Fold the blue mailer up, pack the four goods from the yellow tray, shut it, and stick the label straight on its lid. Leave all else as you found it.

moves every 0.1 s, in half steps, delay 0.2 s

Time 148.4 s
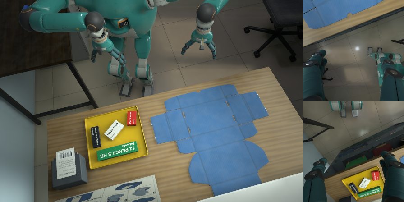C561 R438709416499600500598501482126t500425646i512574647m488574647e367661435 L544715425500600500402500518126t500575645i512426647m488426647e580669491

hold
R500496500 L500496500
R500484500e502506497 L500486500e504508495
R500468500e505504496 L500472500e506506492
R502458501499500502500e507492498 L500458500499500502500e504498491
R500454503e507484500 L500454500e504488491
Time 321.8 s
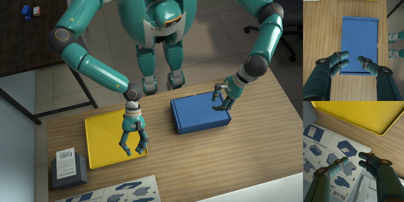C561 R467719312494567426579548537024t500479646i512520647m488520647e413646388 L556712358463593494482499598020t500519645i512482647m488482647e609666428

R390502508468462549500e428498544
R391502518472464549500e430494547
R401498539475464548500e428490557
R408498560480462548500e425486567
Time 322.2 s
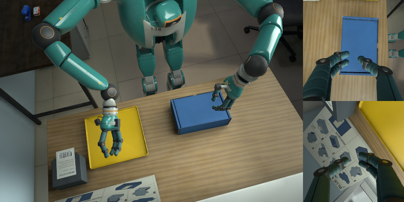C561 R440719312499541409539584538024t500479646i512520647m488520647e393646399 L556712358463593494482499598020t500519645i512482647m488482647e608666428

R414494570484462548500e428478573
R413498572485462551500e437476573
R411496555487466556500
R406500537488468562500
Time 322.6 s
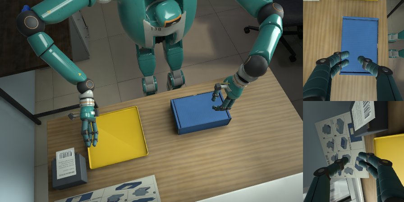C561 R420718325512530405495595530024t500479646i512520647m488520647e378641415 L556712358463593494482499598020t500519645i512482647m488482647e609666428

R406506512489470564500
R415510494491474561500
R451506490496486538500
R484502496499496515500
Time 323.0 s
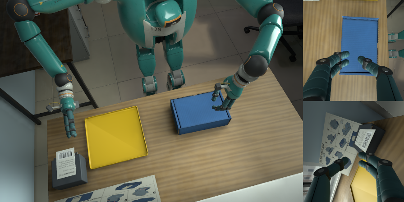C561 R401718331521530407447583515024t500479646i512520647m488520647e372638424 L556712358463593494482499598020t500519645i512482647m488482647e609666428

hold
hold
L500500500
hold
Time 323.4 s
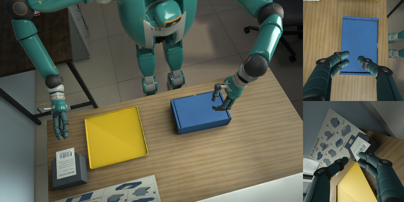C561 R396719331521531407437576512024t500479646i512520647m488520647e372638424 L556712358463593494482499598020t500519645i512482647m488482647e609666428

R492508494492500498500
R473524486482500495500
R460538481476498494500
R457540482474498493500e525570461
R465536477472500492500
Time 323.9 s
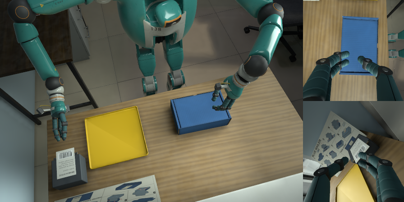C561 R394721329521525406438578507024t500479646i512520647m488520647e373642422 L556712358463593494482499598020t500519645i512482647m488482647e609666428

R479528467472500492500
R491526466480500494500 L501504503500500500500
R501508469 L500500500
R505500473497502501500
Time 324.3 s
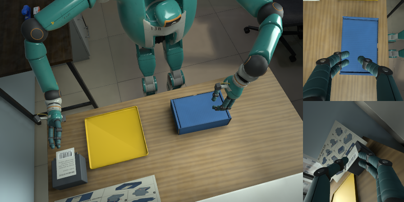C561 R386729323524502403443581488024t500479646i512520647m488520647e381663413 L556712358463593494482499598020t500519645i512482647m488482647e608666428

R506498476
R505500482
R503500490
hold
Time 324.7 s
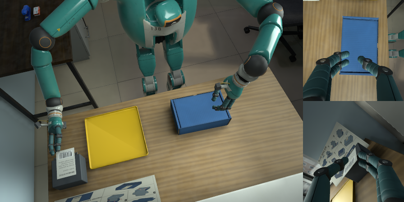C561 R387729318523500403443581486024t500479646i512520647m488520647e383665411 L556712358463593494482500598020t500519645i512482647m488482647e608666428

hold
Rt500506500i500494500m500495500
hold
Rt500506500i500494500m500495500
Rt500506500i500494500m500495500
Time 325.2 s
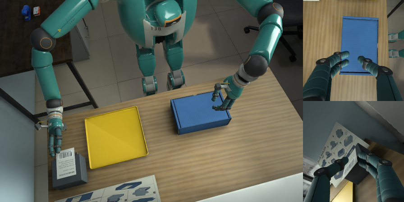C561 R387729316523500403443581486022t500480646i512519647m488520647e383665410 L556712358463593494482500598020t500519645i512482647m488482647e608666428

Rt500506500i500494500m500495500
Rt500506500i500494500m500495500
Rt500506500i500494500m500495500
Rt500505500i500494500m500495500
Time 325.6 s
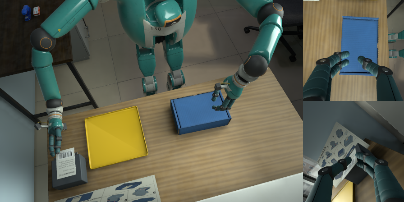C561 R387729316523500403443581486008t500488646i512512647m488513647e383665410 L556712358463593494482500598020t500519645i512482647m488482647e608666428

Rm500495500
Rm500495500
Rt500504498i500496498m500497499
Rt500505498i500496498m500497499
